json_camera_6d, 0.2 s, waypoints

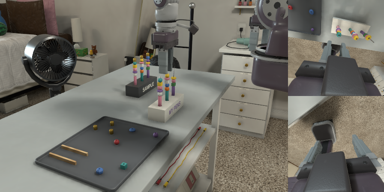R 463 -199 1104, 1 94 35, 72 -25 65, 94. L 72 -91 910, 2 93 36, 48 -32 82, 28. Base. Camera 1206, -1 -94 -35
{"right": {"position": [0.463, -0.199, 1.104], "rotation": [-0.693, -0.241, 0.679, 0.720, -0.252, 0.646], "gripper": 0.094}, "left": {"position": [0.072, -0.091, 0.910], "rotation": [-0.878, -0.156, 0.452, 0.478, -0.321, 0.818], "gripper": 0.028}, "base": [0.000, 0.000, 0.000]}

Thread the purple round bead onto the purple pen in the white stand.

{"right": {"position": [0.463, -0.199, 1.104], "rotation": [-0.693, -0.243, 0.678, 0.720, -0.253, 0.646], "gripper": 0.094}, "left": {"position": [0.053, -0.019, 0.863], "rotation": [-0.877, -0.153, 0.455, 0.479, -0.306, 0.823], "gripper": 0.028}, "base": [0.000, -0.001, -0.001]}
